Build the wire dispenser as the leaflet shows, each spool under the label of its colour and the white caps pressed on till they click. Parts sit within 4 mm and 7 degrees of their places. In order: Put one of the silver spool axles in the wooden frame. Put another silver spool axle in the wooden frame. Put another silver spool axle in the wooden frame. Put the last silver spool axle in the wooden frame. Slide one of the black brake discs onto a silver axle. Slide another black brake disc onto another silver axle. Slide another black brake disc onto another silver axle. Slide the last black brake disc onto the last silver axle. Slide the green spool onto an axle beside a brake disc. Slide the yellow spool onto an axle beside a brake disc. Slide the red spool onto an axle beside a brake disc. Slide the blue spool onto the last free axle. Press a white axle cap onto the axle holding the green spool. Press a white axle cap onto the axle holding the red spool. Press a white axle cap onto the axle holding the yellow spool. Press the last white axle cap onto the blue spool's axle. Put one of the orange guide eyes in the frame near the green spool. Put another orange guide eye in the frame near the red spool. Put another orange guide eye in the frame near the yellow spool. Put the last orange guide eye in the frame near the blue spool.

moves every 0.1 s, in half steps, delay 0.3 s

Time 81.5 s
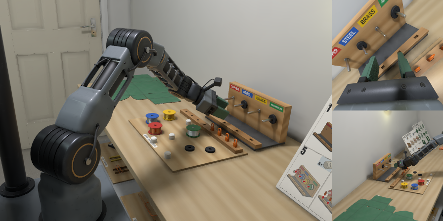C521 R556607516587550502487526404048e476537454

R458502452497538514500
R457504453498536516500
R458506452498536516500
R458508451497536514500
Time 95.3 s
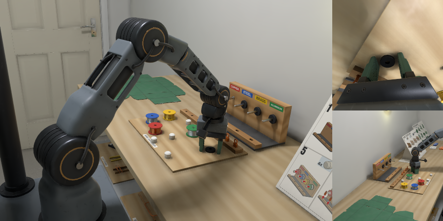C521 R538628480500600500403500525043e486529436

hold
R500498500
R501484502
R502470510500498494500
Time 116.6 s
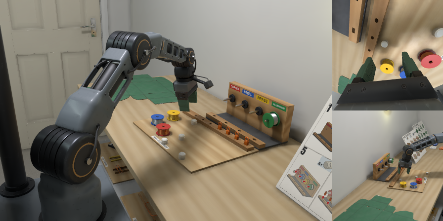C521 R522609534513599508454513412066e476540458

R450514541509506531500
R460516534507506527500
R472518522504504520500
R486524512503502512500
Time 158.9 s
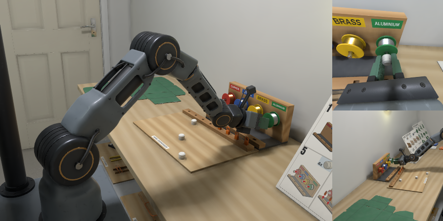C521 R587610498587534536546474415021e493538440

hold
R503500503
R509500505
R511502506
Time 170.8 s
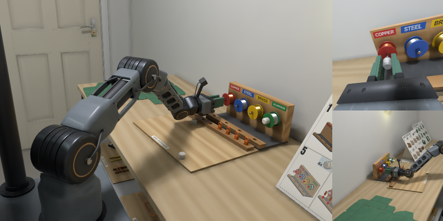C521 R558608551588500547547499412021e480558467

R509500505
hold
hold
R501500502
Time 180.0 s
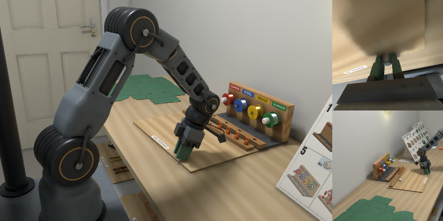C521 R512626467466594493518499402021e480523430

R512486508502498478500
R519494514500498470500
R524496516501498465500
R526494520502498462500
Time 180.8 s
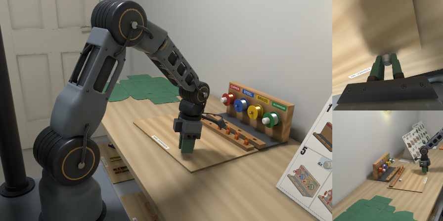C521 R518623470495600494519495402021e473519428

R535490531505496461500
R537488532506496463500
R541486535506494463500
R544484538509494464500
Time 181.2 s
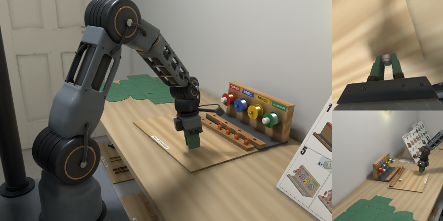C521 R524621476522598498520493402021e470518429

R545484540509492464500
R545482540509492466500
R547482541509492466500
R550482542510490468500
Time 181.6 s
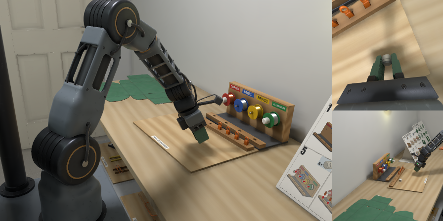C521 R533618484547588504522492403021e469519432

R550482542511490469500
R553482543513490469500
R555482542514488470500
R556484541514486472500
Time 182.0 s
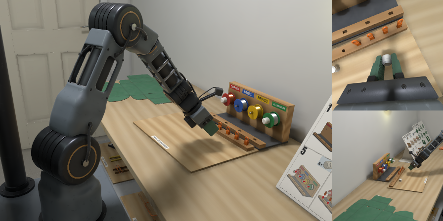C521 R543615493566574513527493404021e471521436

R558486541514486472500
R560488540514486472500
R559492536515484474500
R554496530513484479500
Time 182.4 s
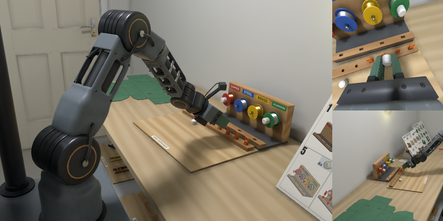C521 R554611502578557526535496406021e476526440

R549500523511488485500
R537500517507494491500
R529500512
R518498508
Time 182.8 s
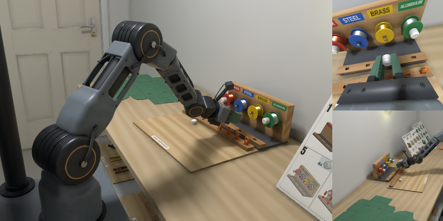C521 R566610510582540540545498411021e483532444

R510500502
hold
R502498499
hold
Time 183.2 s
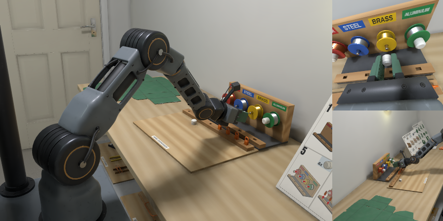C521 R572610514583535544547499412021e487536446

hold
R507500501
R513500505500498500500
R518500508
R518498508
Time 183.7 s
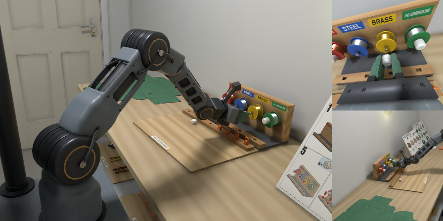C521 R572610514583535544547499412021e487537446

R514498507
R511500506
R508500503
R505500502
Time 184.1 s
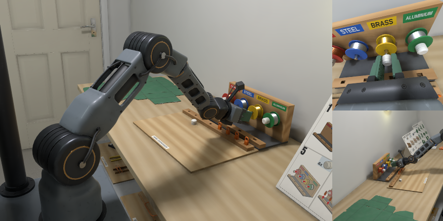C521 R576610515582536544548499412021e489539446

hold
hold
hold
R503500503
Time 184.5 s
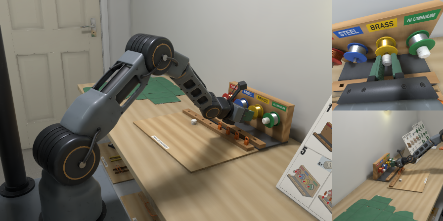C521 R578610516582536544548499412021e490540447

R509500505
R511502506
R511502506
R513504505
R516506506
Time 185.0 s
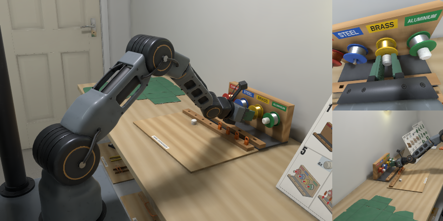C521 R579610517582536544548499412021e490541447

R514508507
R514508507500500500500
R505504502
R497500499
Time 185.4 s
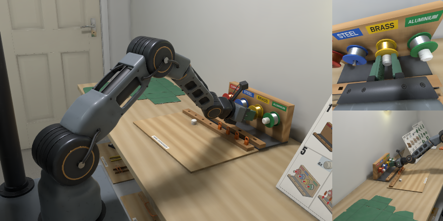C521 R579610517582535544548499412021e491542447

R495498498
R491498495
R491498495
R494498496
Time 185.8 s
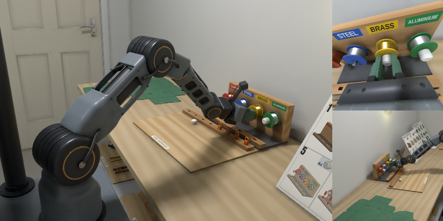C521 R579610517583535544548499412021e490541447

hold
hold
hold
R505498502
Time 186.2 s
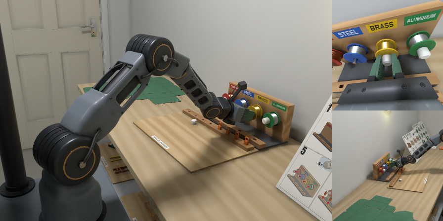C521 R578610516582535544548499412021e490540447

R509498505
R509500505
R505498502
R503498501
hold
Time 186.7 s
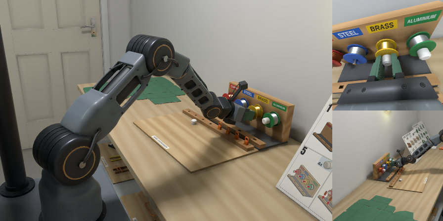C521 R579610517582535544548499412021e490541447

hold
R501498502500500500515
hold
hold
hold
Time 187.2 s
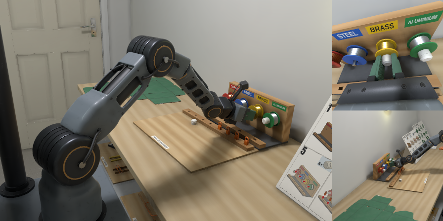C521 R579610517582535544548499412021e490541447

hold
hold
R494502496
R483502490
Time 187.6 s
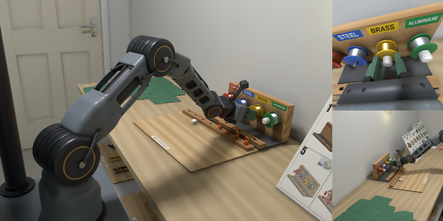C521 R579610517582535544548499412036e490541447

R468498490501504502500
R455496497500512506500
R450496504499520509500
R446498510498522512500
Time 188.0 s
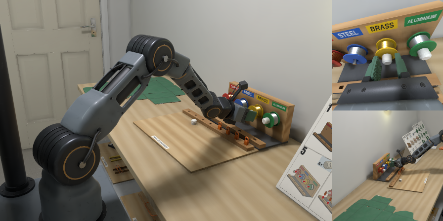C521 R578610516582535544548499412036e490540447

R446498516497522514500
R445500519496522517500
R440502523498522520500
R435502527496522521500
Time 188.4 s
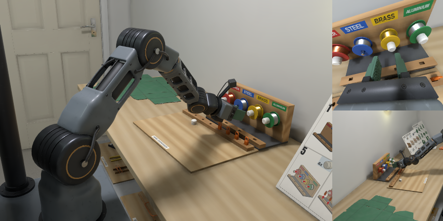C521 R567609517585540534537502407036e483536448

R429504532495522524500
R423510534495522528500
R421512539495520530500
R426516540495518528500
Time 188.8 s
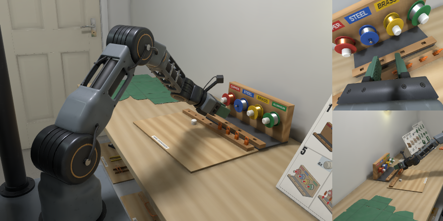C521 R555609522583552519521503402036e476535452

R436520538494514526500
R448524531495510524500
R465524521498506516500
R485524511499502509500
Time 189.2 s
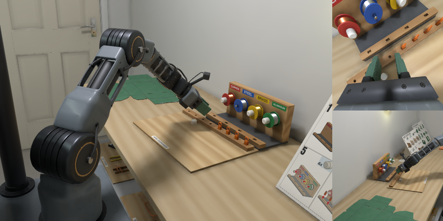C521 R538611530573568505505502400036e471539458

R497520503
R500514500
hold
R500502500
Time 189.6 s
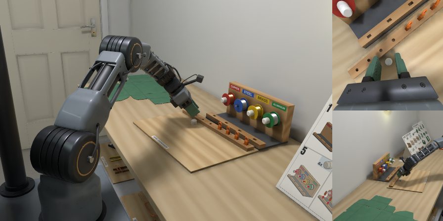C521 R530616535564577500500499400036e470543463

hold
hold
R502508499
R504518500
R505528502
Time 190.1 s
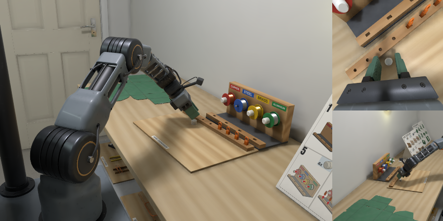C521 R530618535564577500500499400036e470544463

R505530502
R503526501
R502518499
R499510498
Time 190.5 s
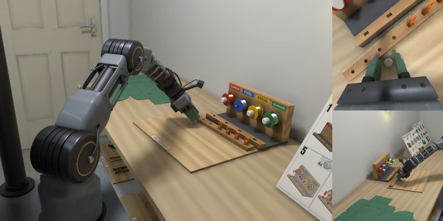C521 R531621535564577500500499400036e471546464

R499506498
hold
R500506500500500500500
hold
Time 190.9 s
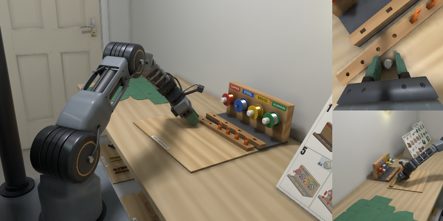C521 R531625535564577500500500400036e471548465

hold
R500506500500500500464
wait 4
R500506500
hold
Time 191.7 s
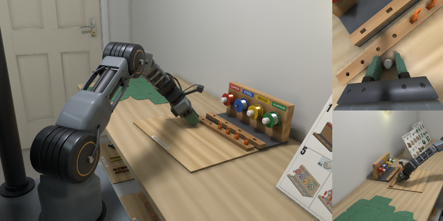C521 R531625535564576500501499400031e471548465

hold
R501498502
R503486501503502501500
R504476500508506499500
R507478497516512496500
R514484496521516493500
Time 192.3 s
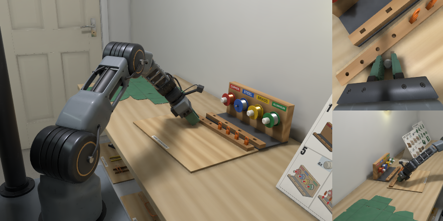C521 R531625535564577500501499400021e471548465

R516488498527520491500
R518488497528524490500
R516490496528524490500
R516490498529522492500
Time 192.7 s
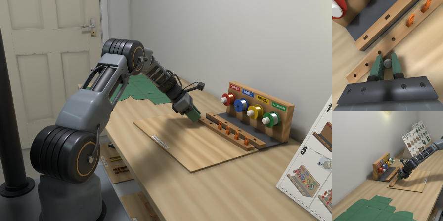C521 R533621535566575503493510401021e471545464

R516490498531522491500
R517492495530524489500
R517494495530524489500
R516494496529524492500
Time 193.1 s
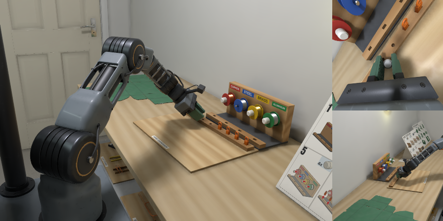C521 R537619534572569506477532408021e471544462

R516492496529522492500
R516492496530522489500
R517492493530524489500
R517494493529524492500
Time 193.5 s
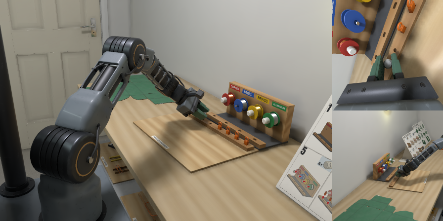C521 R540617533578563508465553423021e472544462

R517492493531522491500
R517492495530522489500
R517492495530522489500
R517492493530522489500
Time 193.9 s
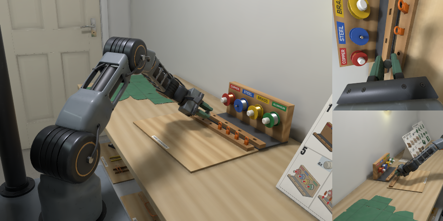C521 R544616532583555507457571444021e472544462

R517492493531522491500
R517494493529522492500
R517494493528522490500
R517492493530524489500
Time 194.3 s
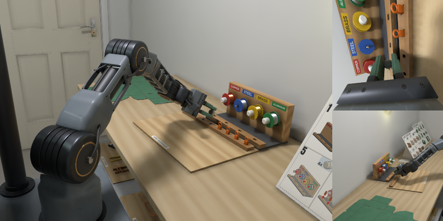C521 R547614531588547505456584469021e473546463

R517492493531524491500
R519492494531522491500
R519492494530522489500
R519492494528522490500
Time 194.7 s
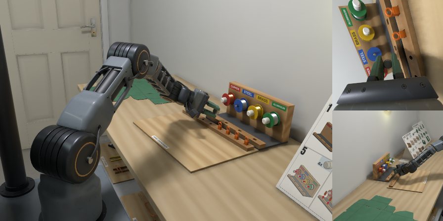C521 R551612529591541500459591497021e475548464

R519494494528520490500
R519492494527518491500
R520494496521516493500
R522494502516510496500
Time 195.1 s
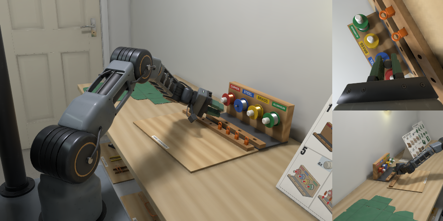C521 R555611528593535493467591524021e476552465

R523498508507506497500
R519500509
R514502507
hold
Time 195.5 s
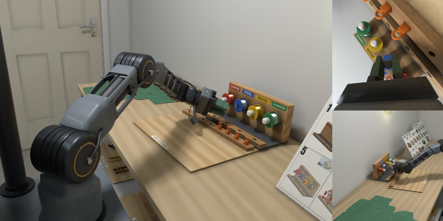C521 R560609528594532487476587542021e478556466

hold
R500498500
hold
hold
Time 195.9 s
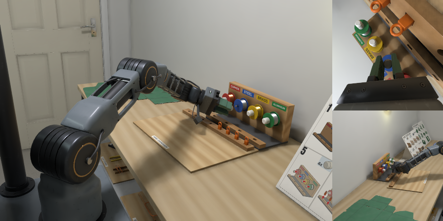C521 R563610529594532486477587543021e480560467

R506498504502500499500
R514498507
R516498508
R516498508
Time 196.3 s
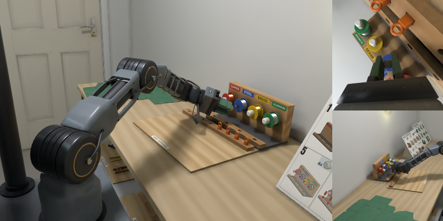C521 R563609529594532487477587543021e480559467

R516498508
R514500507
R509500505
hold
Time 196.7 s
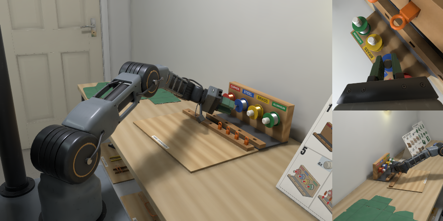C521 R566609531594532487477587544021e481563468

R503500501
hold
hold
hold
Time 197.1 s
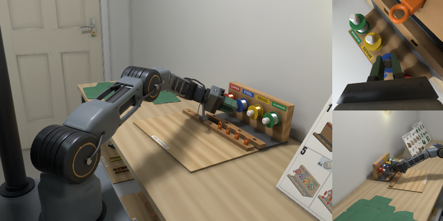C521 R568609532594532487477587544021e482566469

R505500502
R510500504
R513502505
R512502504
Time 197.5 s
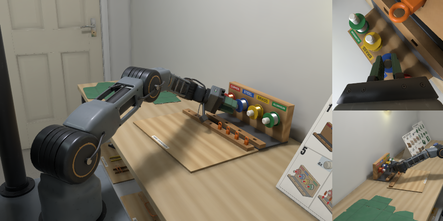C521 R568609532594531487477587544021e482566469

R512504504
R515506505501498502500
R514508503
hold
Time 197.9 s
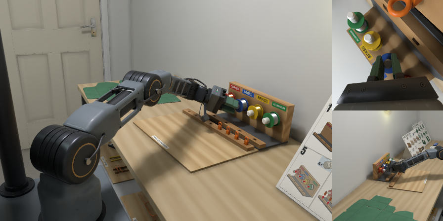C521 R570609533594531486477587544021e483570469

R505504502
R498502501
R495500498
R491500495
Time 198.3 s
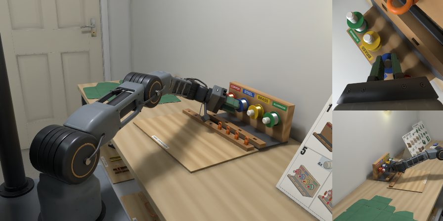C521 R570609533594531487477587544021e483571469

R491500495
R495500498
hold
R498500501
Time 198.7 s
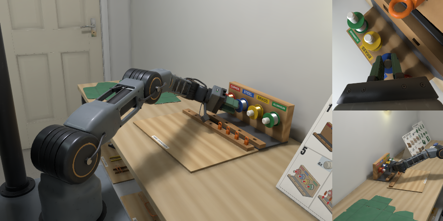C521 R569609533594532487477587544021e483567469

hold
R500500500
hold
R505500502
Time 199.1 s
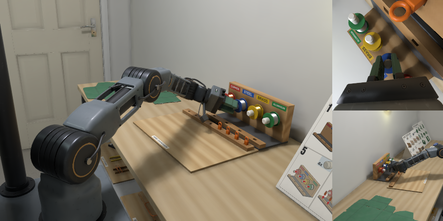C521 R569609532594532487477587544021e483566469

R509498505
R509498505
R505500502
R503500501
hold
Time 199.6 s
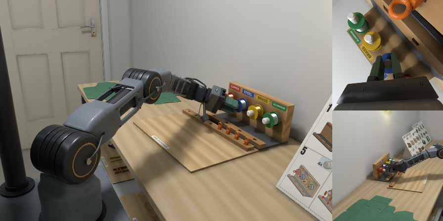C521 R570609533594532487477587544021e483568469

hold
hold
R501500502500500500515
hold
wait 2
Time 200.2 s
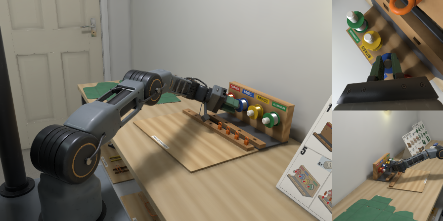C521 R570609533594532487477587544021e483569469

hold
hold
R494500496
R483500490498498501500
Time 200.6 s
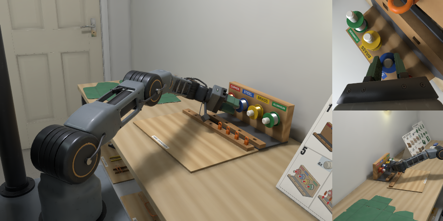C521 R570609533594532487477587544036e483569469

R479500487494494502500
R488498486487488505500
R495498487480482510500
R499498487475478513500
